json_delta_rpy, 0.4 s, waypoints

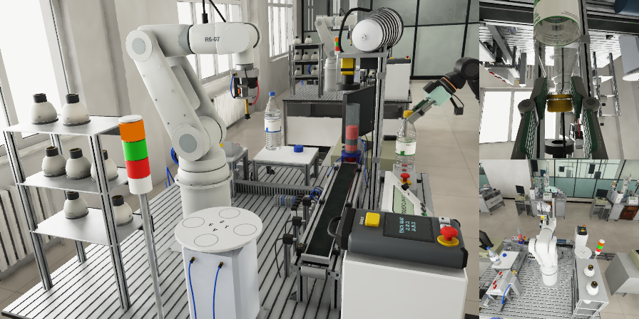R 528 88 496, 70 12 -71, -18 98 -1, 29. Base. Camera 595 1541 839, 35 -88 -33, -93 -35 -6

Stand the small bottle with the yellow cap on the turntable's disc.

{"arm": {"position": {"x": 0.1, "y": 0.3, "z": 0.0}, "grip": 0.00}, "base": {"forward": 0.0, "left": 13.1, "turn_left": 0.0}}
